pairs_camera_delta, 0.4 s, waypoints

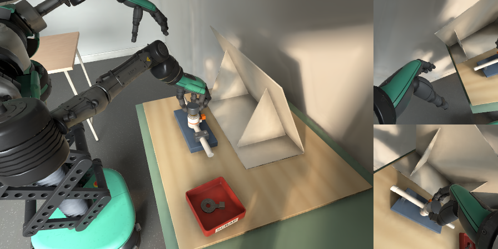R 19 -56 690, 4 74 67, 95 -24 21, 30, tips 15 24 124, 24 69 125, 5 69 125, -10 43 56, -22 42 51. L -127 -309 754, 4 74 67, -89 34 -31, 96, tips 15 12 123, 21 -106 124, 4 -106 125, -13 -107 122, -28 -104 102. Camera 533, -5 -74 -67

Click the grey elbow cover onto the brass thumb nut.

R: position x=+1 y=+8 z=+10 rotation rx=+0.0 ry=+0.4 rz=+0.3 grip=-15 thumb thumb_x=+3 thumb_y=+32 thumb_z=-12 index index_x=-2 index_y=-18 index_z=-5 middle middle_x=+0 middle_y=-17 middle_z=-6 ring ring_x=+0 ring_y=+0 ring_z=-1 little little_x=+1 little_y=-1 little_z=+1 | L: position x=+0 y=+0 z=+0
